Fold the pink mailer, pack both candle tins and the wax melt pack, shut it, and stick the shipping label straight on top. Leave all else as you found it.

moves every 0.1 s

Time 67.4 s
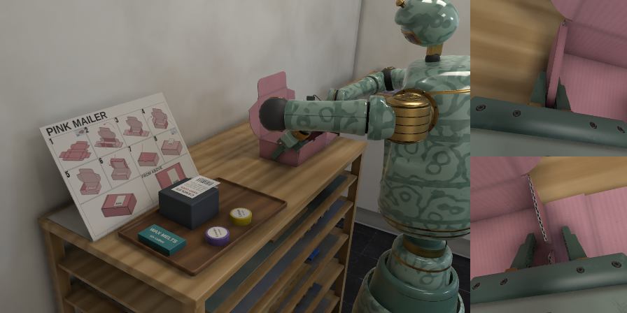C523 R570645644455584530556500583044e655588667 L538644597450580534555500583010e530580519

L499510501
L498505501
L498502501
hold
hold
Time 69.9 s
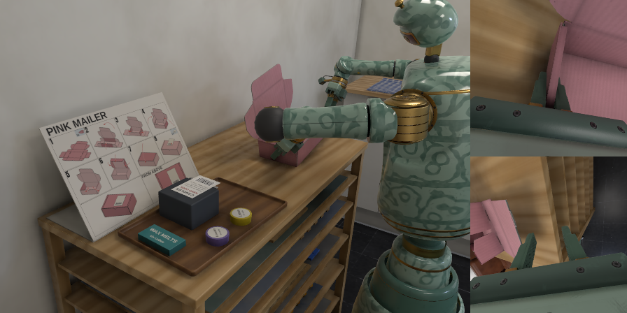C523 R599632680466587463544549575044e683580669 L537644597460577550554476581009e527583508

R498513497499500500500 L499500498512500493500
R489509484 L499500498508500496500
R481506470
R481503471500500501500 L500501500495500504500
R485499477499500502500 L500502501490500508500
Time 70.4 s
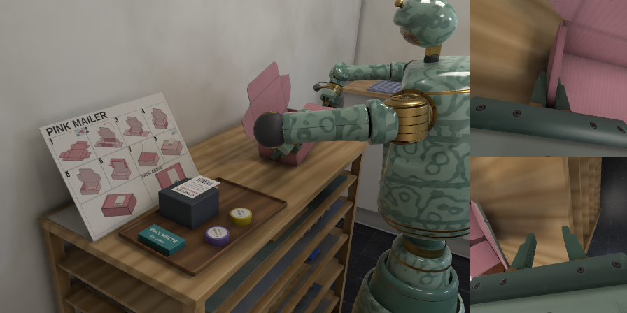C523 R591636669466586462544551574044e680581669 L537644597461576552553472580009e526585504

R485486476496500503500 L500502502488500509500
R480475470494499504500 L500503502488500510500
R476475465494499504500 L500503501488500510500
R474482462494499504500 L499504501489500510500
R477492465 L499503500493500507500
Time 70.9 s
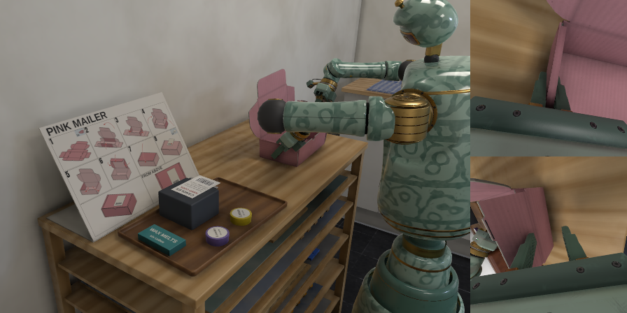C523 R580626651461579453540560569044e674581669 L538644598451580535555498583009e529580517

R480502470
R484512476502500499500e483501500
R489518483506501496500
R494517491512502496500
R497514498516502496500
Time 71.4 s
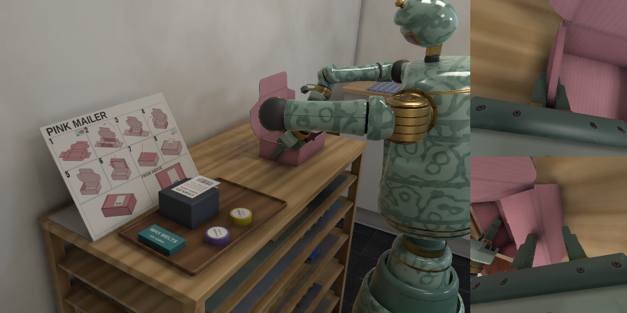C523 R574632642463586465543549575044e666581669 L538644597450580533555500583009e530580519

R499512502518502497500
R499511504519503498500
R500511504520504498500
R499510505520504499500
R498510504519504501500
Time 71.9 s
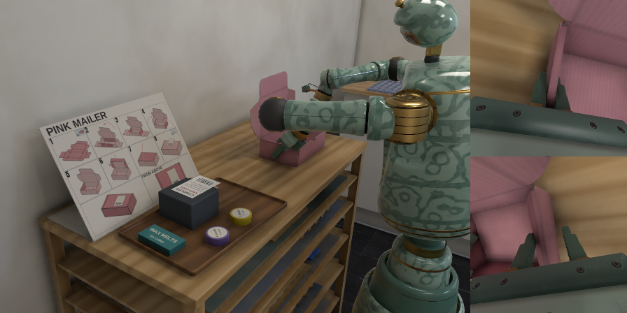C523 R572636643463593498549521585045e661579669 L538644597450580533555500583009e530580519

R497510504519504504500
R497510503519505506500
R496511503518505507500
R496511505516504509500
R497510506513503510500
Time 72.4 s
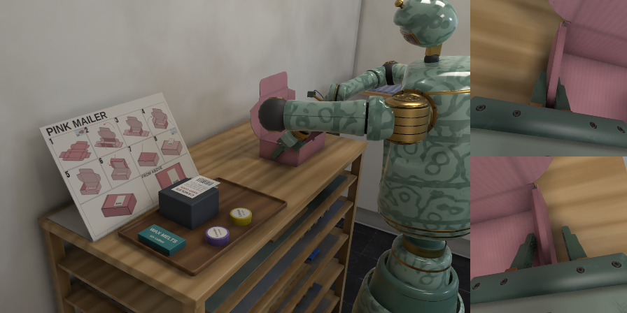C523 R570641644453584528554503584044e656583668 L538644597450580533555500583009e530580519

R499507504508502507500
R500504503
hold
hold
R501502503501500499460
R501501503501500499460
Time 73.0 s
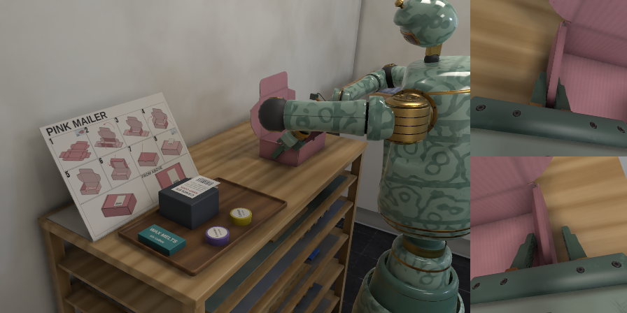C523 R569642643448579532555502584032e655585668 L538644598450580533555500583009e530580519

R502501507502501499468
hold
R501503502
hold
R501503502500500499500
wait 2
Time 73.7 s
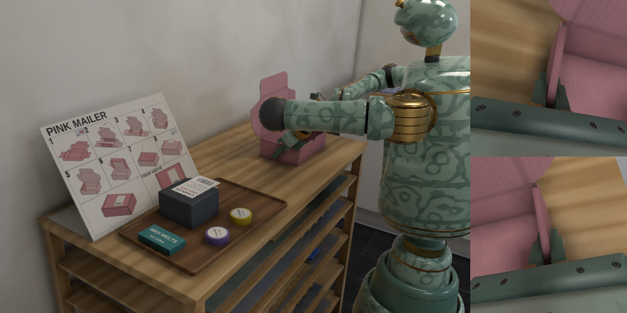C523 R570642644448578534555500583009e655585668 L538644598450580533555500584009e530580519

R501503502500500499509
R501504502
R501506502
R501510502
R501512502
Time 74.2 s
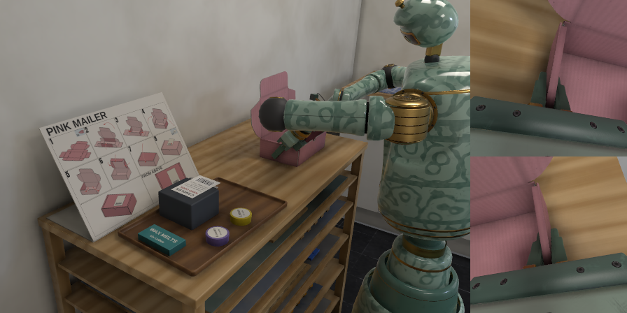C523 R570643644448579534555500583010e655586668 L538644598450580533555500584009e530580519

R501514502
R500513502
hold
hold
hold
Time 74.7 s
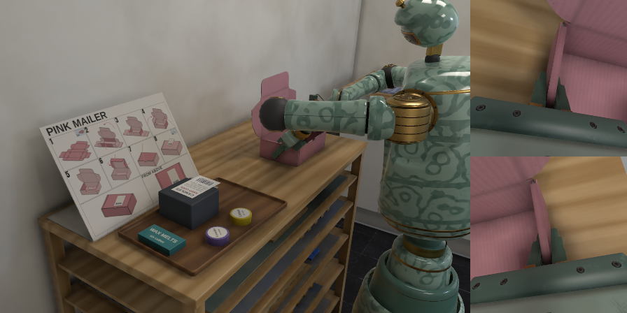C523 R570644644450580533555500583009e655586667 L538644598450580533555500584009e530580519

R503489500498499499540
R507468499495498497500
R508452500494496497500 L497503499
R508454501494493496500
R505469508496488498500
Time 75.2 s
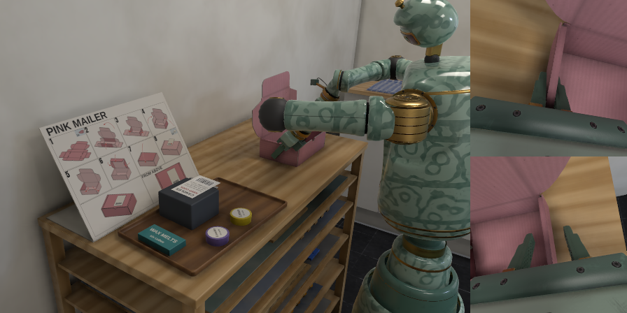C523 R573627644453586523550504586049e660576669 L538644598450580533555500583009e530580519

R503484515497483500500
R503491518498482501500
R502493517499482502500
R502494516498482502500
R502493517498482502500
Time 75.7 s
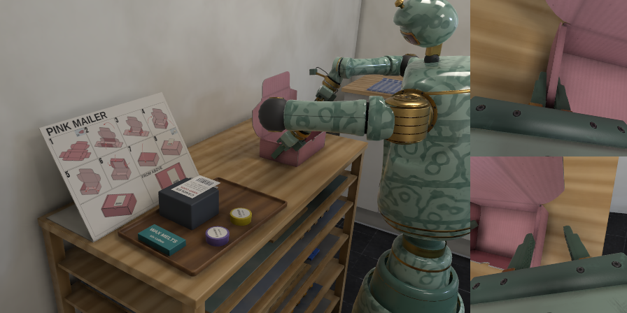C523 R575621652448585502519509598049e673575670 L538644598450580533555500583009e530580519

R502493517499481502500
R502494517499481502500
R499495518500483504500e506500499
R495495519502484507500e503500500
R491496520503486511500
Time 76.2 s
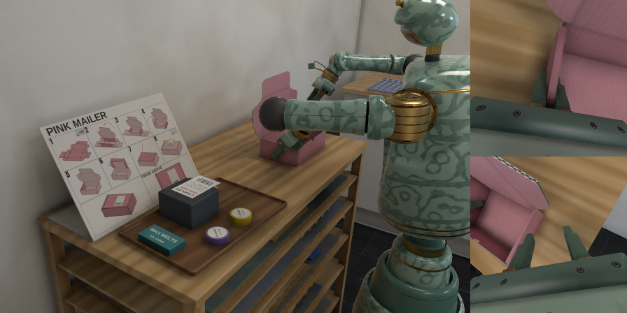C523 R574618662444581483485510598049e677576670 L538644598450580533555500583009e530580519

R486497521504488513500
R485496520505489514500
R484496519505489515500
R484497519505490515500
R484497518505491514500
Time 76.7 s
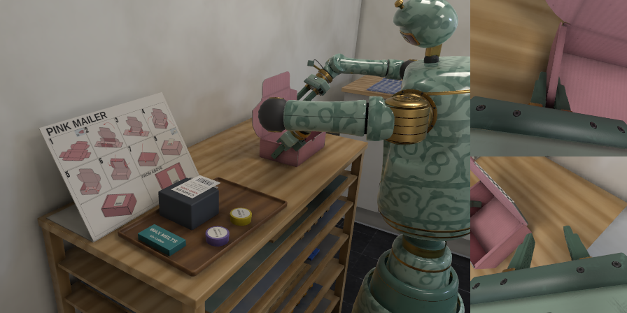C523 R566616673429565475463495593049e676581669 L538644598450580533555500583009e530580519

R482498508503492511500
R481500496500494508500
R488502484497495504500
R498502476496494501500
R508501473495491500500
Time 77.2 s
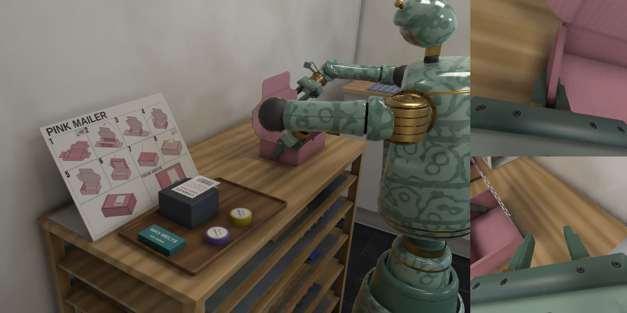C523 R559616670425556465452491587049e670586669 L538644598450580533555500583009e530580519

R512498471494488500500
R508495472494485499500
R501491473495483498500
R495486473496482499500
R491482473497482501500
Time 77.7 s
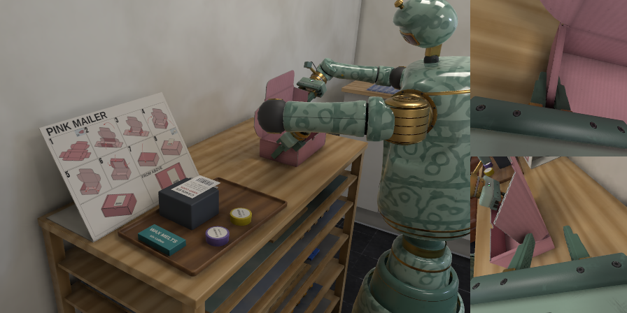C523 R562612655439552440430500571049e665587669 L538644597451579536556497583009e529580517

R488483473497484502500
R485486473498488501500e469505494
R482491475499492500500e472508492
R481497477e477506493
R487499486500499500500
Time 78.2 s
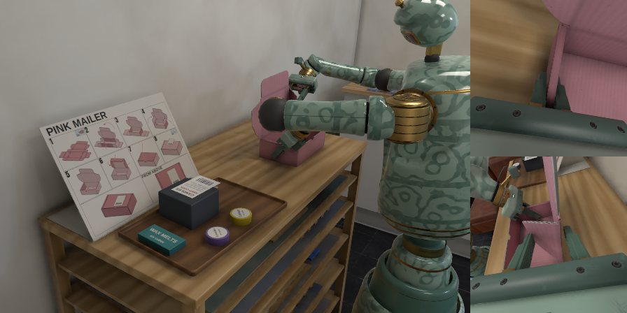C523 R554606642452550428417500556050e650590666 L538644597450580533555499584009e530580519

hold
hold
hold
R497502500500498500460
R495503501500495500460
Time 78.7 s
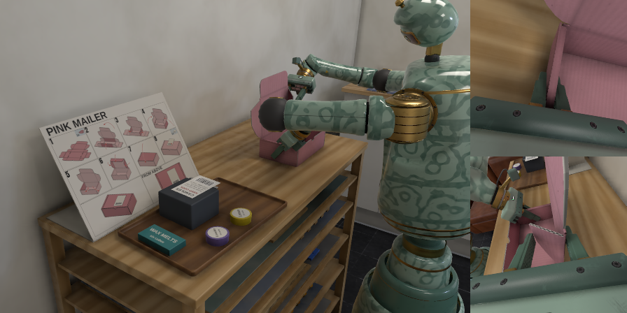C523 R553606641453550427416500554033e648590665 L538644597450580533555500584009e530580519

R496502500500496500490
R499501499500499500495
R500500500500500500477
R500500500
hold
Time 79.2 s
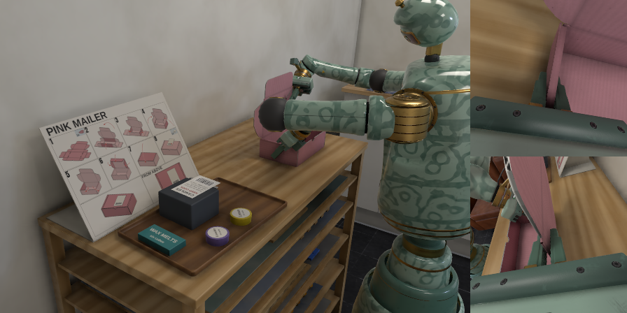C523 R552607641456549425414500551008e646590664 L538644598450580533555500583009e530580519

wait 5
R500500499
hold
hold
L499503500501500502540
L499503500501500502540
L499503500501500502540
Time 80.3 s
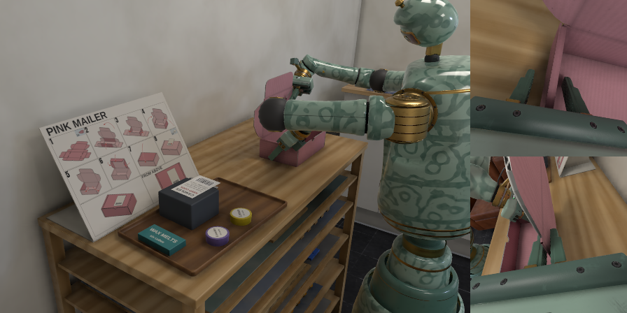C523 R552607641456550425414500551008e646590664 L538644598450580534555500583057e530580519

R499500499 L499503499501500502532
hold
hold
L502495498499500499500
L506479495497500496500
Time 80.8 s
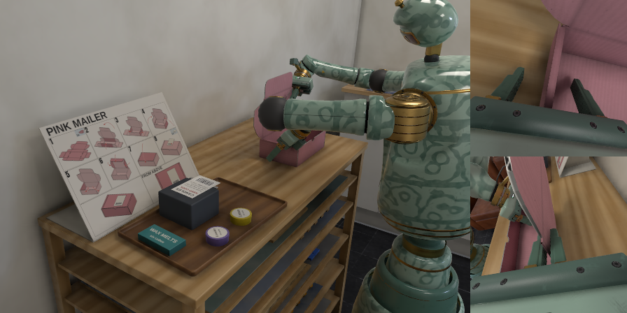C523 R552607641456549425414500551008e646590664 L538642597451581532555500583079e530579519

L509464492496500494500e497470496
L511460490494500492500
L511466482493500491500
L511475468493500490500
L511484456492500489500
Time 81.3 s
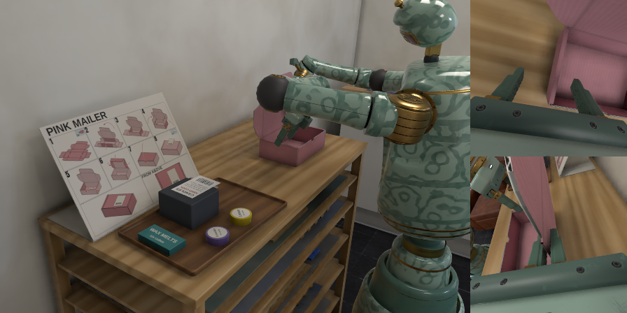C523 R552607641456549425414500551008e646590664 L544625586466591523556500583079e528564513

L511490450492500489500
L509493448493500489500
L506494447493499490500
L501495448493499491500
L493497450495500493500
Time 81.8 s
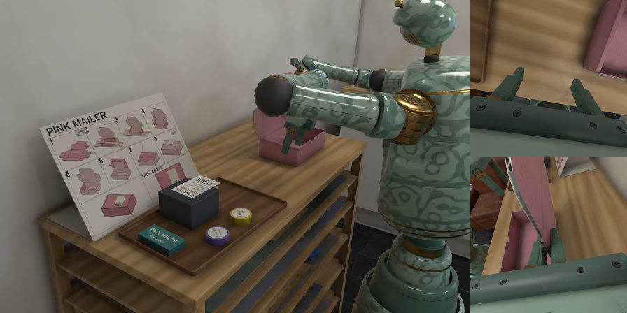C523 R552607641456549425414500551008e646590664 L546621558482598512555500583079e526559489

L486498452497500495500
L480499454
L475499456
L473499457
L473500458
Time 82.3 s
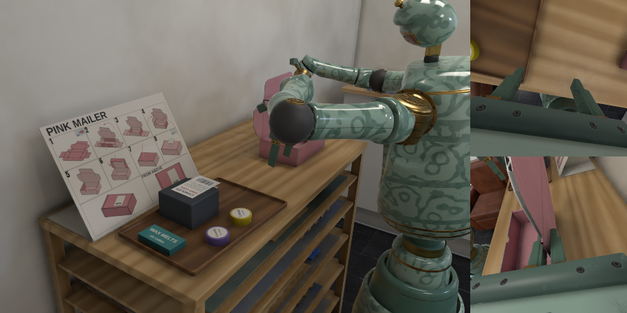C523 R552607641456549425414500551008e646590664 L533621534486598511555499583079e532564458

L473500458499500500500
L472500458
L472499458
L472499459
L472500459
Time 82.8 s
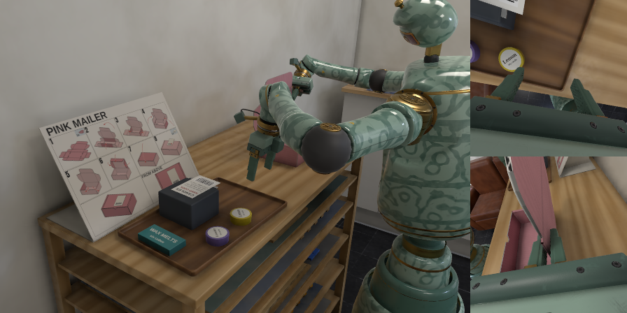C523 R552607641456550425414500551008e646590664 L518621510486598510556499583079e546570437

L472500459
L472500459
L479500468
L490499485
L498499497
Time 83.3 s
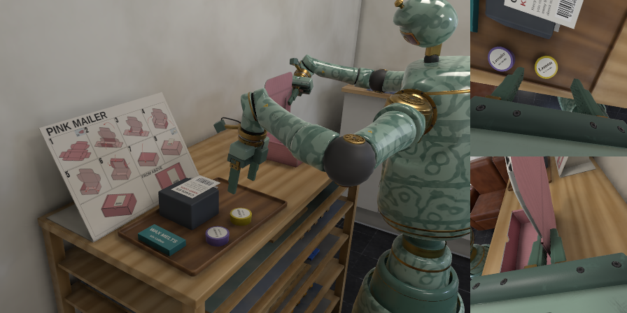C523 R552607641456550425414500551008e646590664 L507621494486598510555500583079e555573429

hold
hold
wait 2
L501499500
L502499499
L501499499
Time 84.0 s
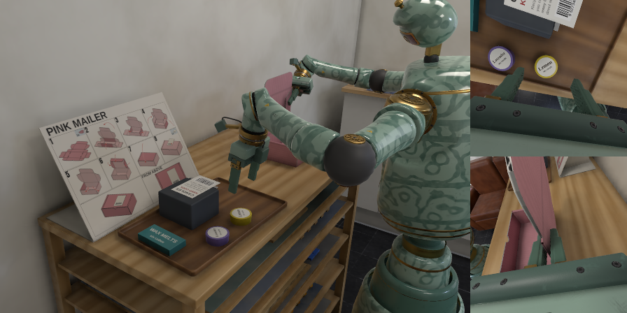C523 R552607641456550425414500551008e646590664 L508621494486598509555500583079e556573429

hold
hold
L499522499
L497543498
L498547498501500500500
L500542499
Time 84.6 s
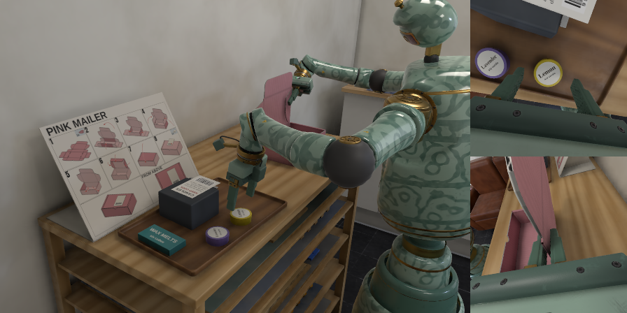C523 R552607641456550425414500551008e646590664 L507635494486599509555500583079e555574429

L501532500
L500521501
L500511500
hold
hold
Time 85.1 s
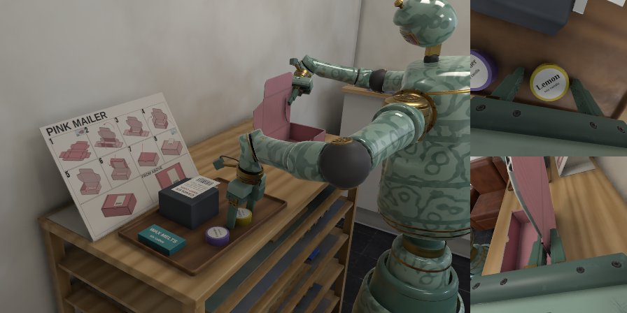C523 R552607641456550425414500551008e646590664 L507646494486598510555500583079e554575430

hold
L501499500500500500475
hold
hold
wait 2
L500499500500500500497
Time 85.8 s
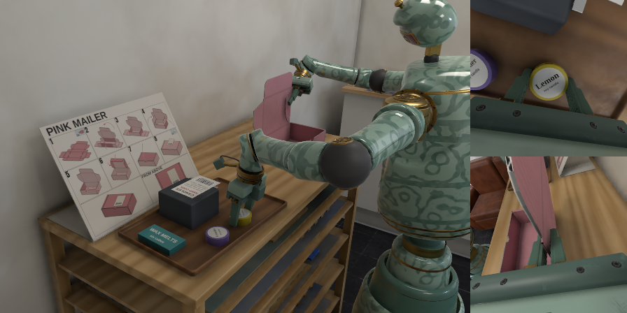C523 R552607641456550425414500551008e646590664 L507646494486598510555500583057e554575430

L500498500
L500488499
L500475499
L501462499
L502453501
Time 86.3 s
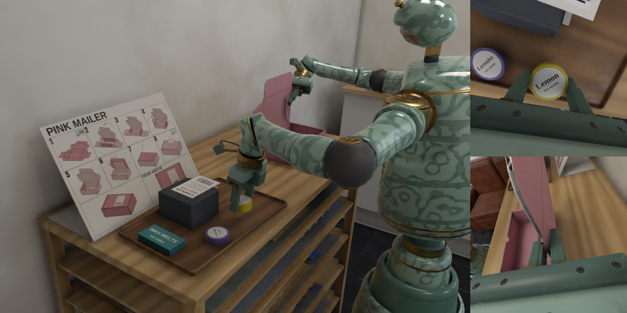C523 R552607641456550425414500551008e646590664 L507633493485598510555500583057e556574429

L507455509
L513462519
L521478530499500500500
L527493539
L530499542e475493523
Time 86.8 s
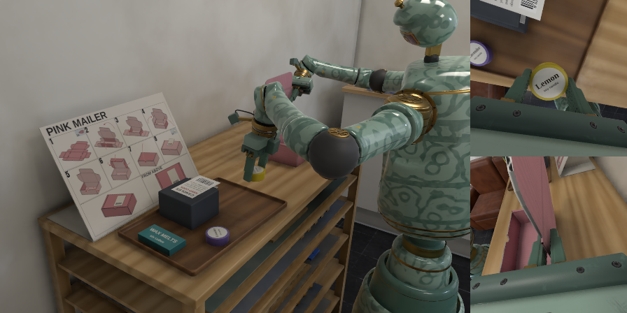C523 R552607641456550425414500551008e646590664 L517620509485598509555500583057e549572434

L530500542e474490527
L530500542e473489533
L530501542
L529500542
L529500542
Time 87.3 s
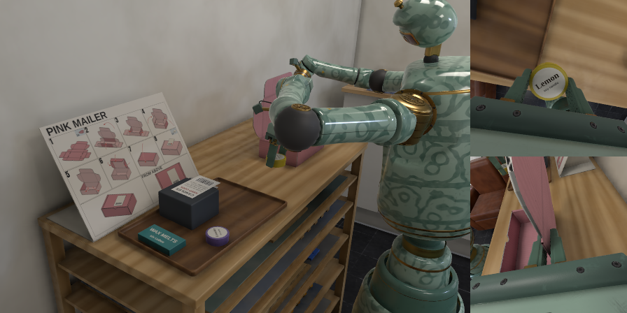C523 R552607641456550425414500551008e646590664 L533620533485598509555501583057e535566453

L529500542
L529500543
L526501545
L522501547
L516501549
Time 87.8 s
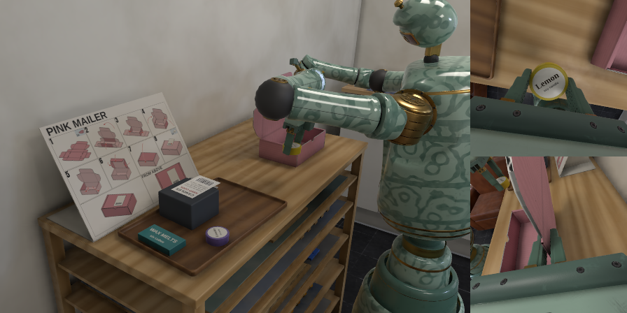C523 R552607641456550425414500551008e646590664 L547621559485598509555500583057e526560484

L509501551
L502501552
L497501552
L495502553
L495502553
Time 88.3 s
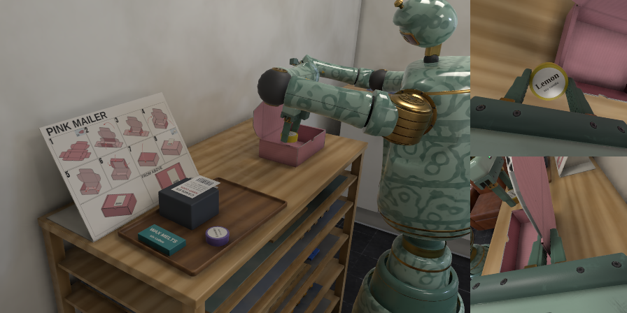C523 R552607641456550425414500551008e646590664 L547622587486599509555500583057e528560512

L494501553
L494501553501500501500
L494501553
L494501549
L496501530
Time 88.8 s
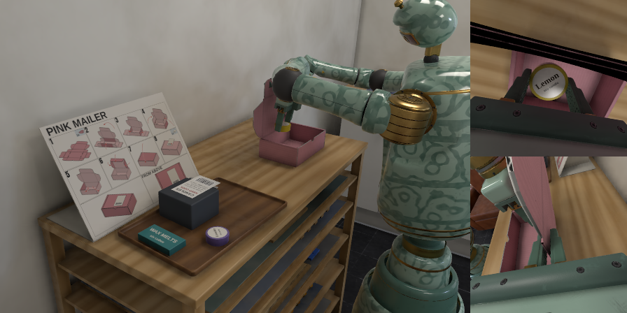C523 R552607641456550425414500551008e646590664 L545624614486599508555501583057e540564537

hold
hold
hold
L500499500
hold
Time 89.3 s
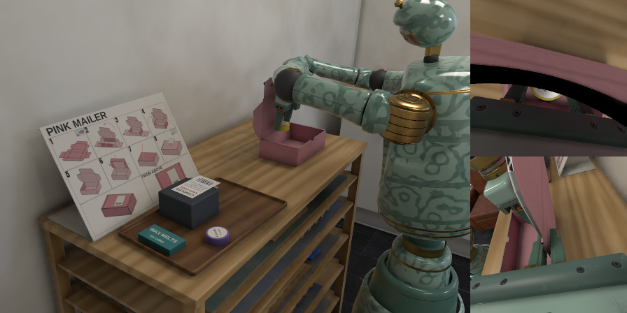C523 R552607641456550425414500551008e646590664 L544624615486599509555500583057e541565538

L500510500
L500529500
L500541500
L500541500
L500534500
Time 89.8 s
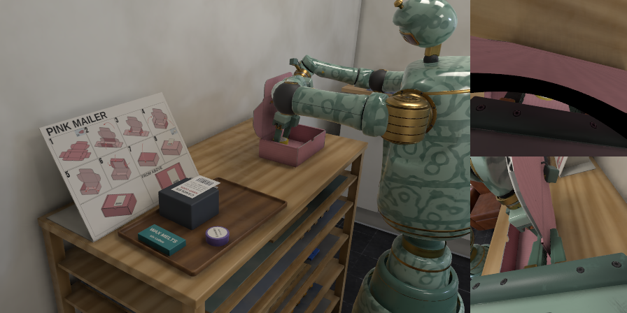C523 R552607641456550425414500551008e646590664 L544641615486599509555500583057e541574539

L500524500
L501514499
L501505499
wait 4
L500499499
hold
hold
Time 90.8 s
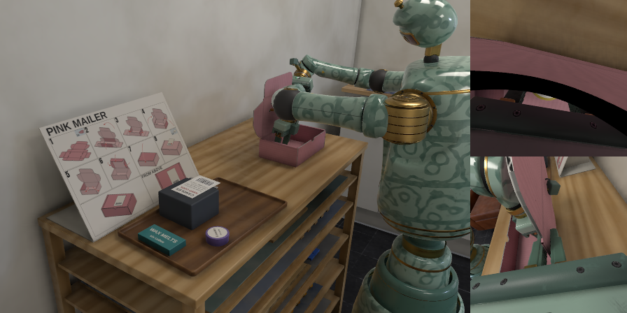C523 R552607641456550425414500551008e646590664 L544647615485598509555500583057e541579540

hold
L500499499500500500512
hold
hold
hold
L501490500
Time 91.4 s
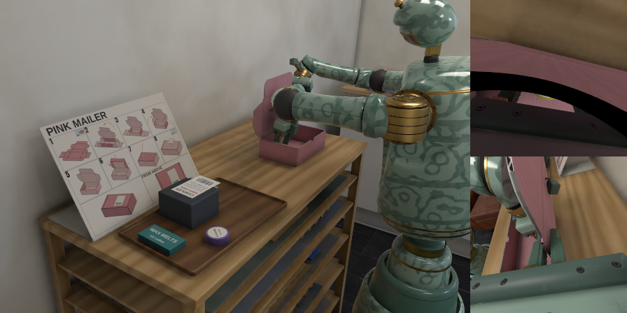C523 R552607641456550425414500551008e646590664 L544647615485598509555500583069e541579539

L501475500
L500461499
L500452498
L502456488
L504470470
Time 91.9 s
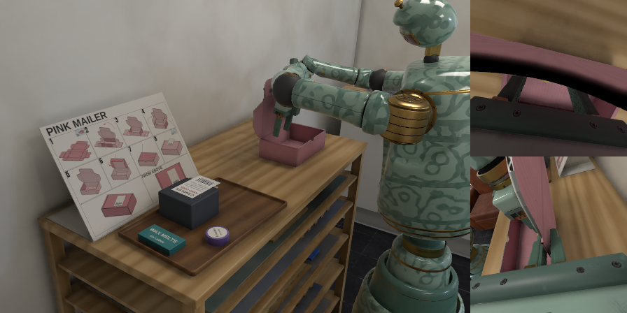C523 R552607641456550425414500551008e646590664 L544626613485598510555500583069e539566537

L505483456
L506493449
L506498447
L506499446e484496455
L506499446499500499500e487498455
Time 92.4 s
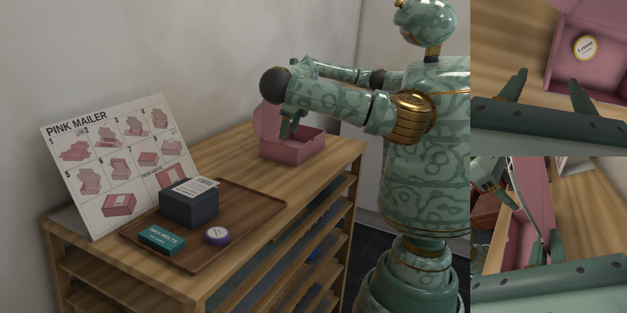C523 R552607641456550425414500551008e646590664 L547621587485598511555499583069e529560514

L506499446
L504500446
L500500446
L494499448
L487500450
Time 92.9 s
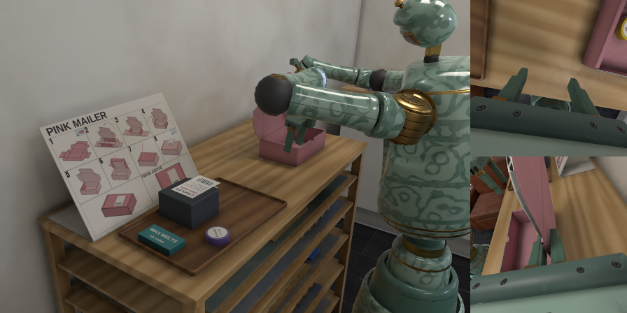C523 R552607641456550425414500551008e646590664 L548620561485598511556499583069e526559486

L480501452
L475500454
L473500455
L472501456
L471501456
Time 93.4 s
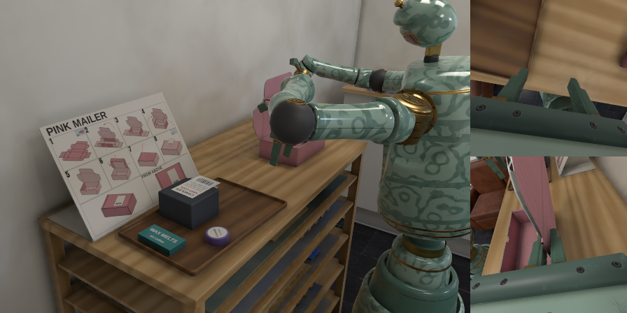C523 R552607641456550425414500551008e646590664 L534620533485598510556500583069e534565455

L471500457
L471500457
L470501456
L470500456500500500500
L471500457
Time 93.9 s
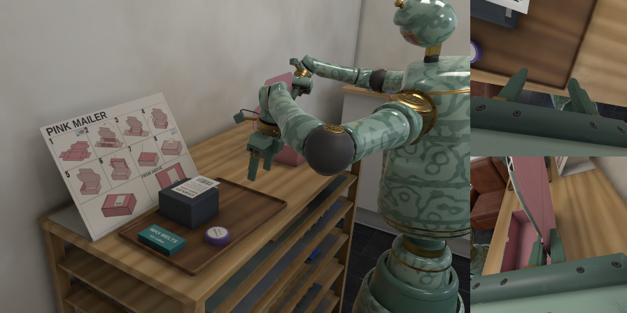C523 R552607641456550425414500551008e646590664 L517620508486598510556499583069e549571434

L471500457
L470500457
L470500457
L471500457
L471500457
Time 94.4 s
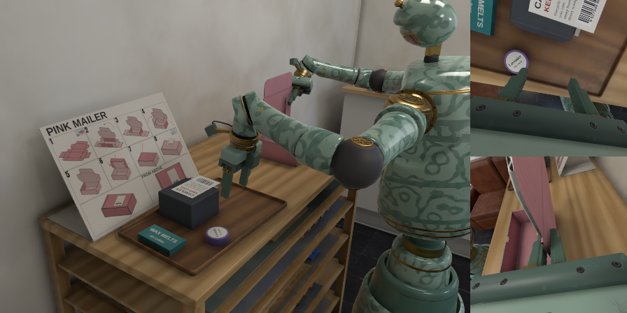C523 R552607641456550425414500551008e646590664 L501620484486599510556499583069e559573426

L470500456
L477500466
L489500484
hold
hold
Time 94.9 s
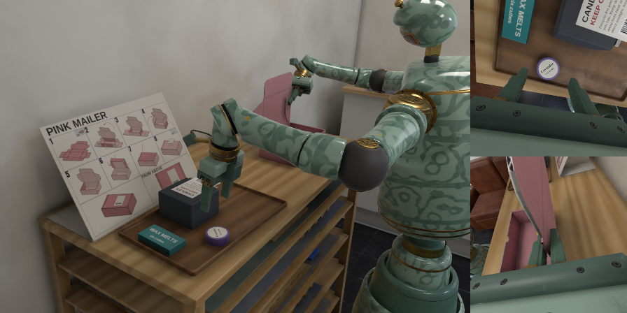C523 R552607641456550425414500551008e646590664 L492620470486599510556499583069e560573425

hold
hold
hold
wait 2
L502522500500500500511
L503544500
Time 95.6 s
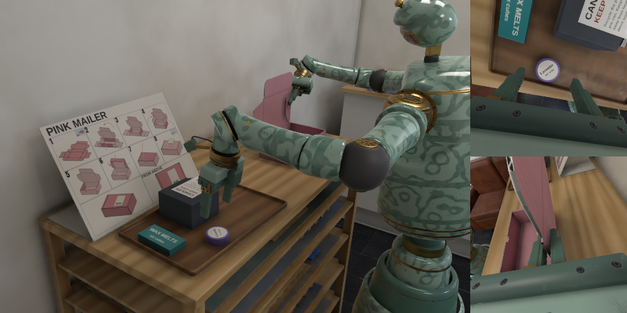C523 R552607641456550425414500551008e646590664 L492627470486599510555500583080e561573425

L502548500
L502542500
L501532500
L501522500
L501511500
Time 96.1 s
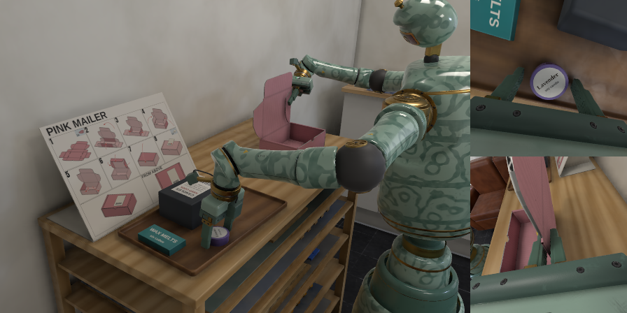C523 R552607641456550425414500551008e646590664 L493646470486599509556500583080e559574426

hold
hold
hold
L500499500500500500475
hold
hold
